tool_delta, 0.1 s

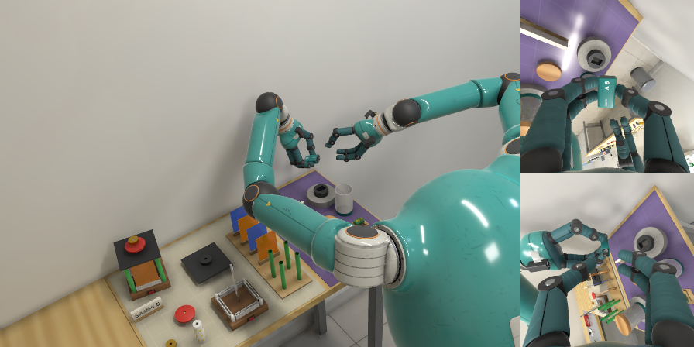R 111 956 1284, -78 58 22, 60 80 5, 31, tips 0 -25 145, 12 23 146, -12 23 146. L 33 994 1305, 42 90 12, 43 -32 84, 21, tips 0 18 145, 12 -20 146, -12 -19 146. Base. Camera 1161, -7 62 78, 99 11 0

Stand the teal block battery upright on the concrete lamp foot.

R500500500500500500501t500500500i500500500m500500500 L485512501492492510485t500486495i500510496m500512496 B500500500
